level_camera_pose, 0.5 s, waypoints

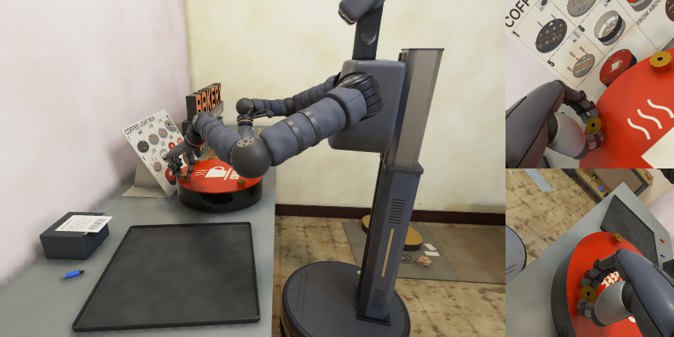R -12 400 1086, 0 100 -1, 6 -1 -100, 19, tips 15 29 124, 24 62 125, 6 65 125, -10 42 56, -22 41 51. L -244 400 947, -1 100 1, 94 1 -35, 20, tips 17 -28 124, 24 -63 125, 6 -62 124, -10 -41 57, -21 -41 51. Base. Camera 504, 0 37 93, 100 0 0
R497600522500600499506499400019t500500500i500500500m500500500r500500500l500500500 L439600487499600501594501465020t500500500i500500500m500500500r500500500l500500500 B500500500

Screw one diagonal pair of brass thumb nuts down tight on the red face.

R496600521499600499430499429004t501512497i499497499m500494498r500501500l501500500 L439600487500600501537501407005t500485496i499505498m500506498r500499499l500499499
